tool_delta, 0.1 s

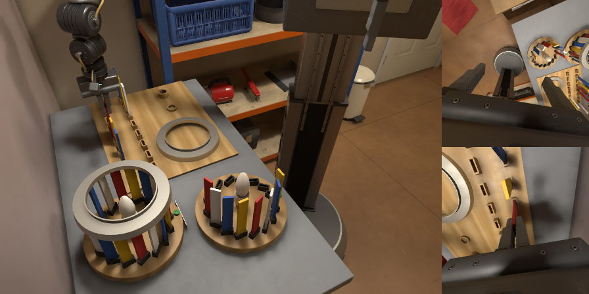R -360 602 819, 0 100 0, -89 0 -46, 5. L 288 214 460, 0 100 0, -99 0 14, 110. Base. Camera 759, 0 68 73, 100 0 0

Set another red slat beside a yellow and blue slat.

R507489467500500500495 L499499499500500500500 B500500500
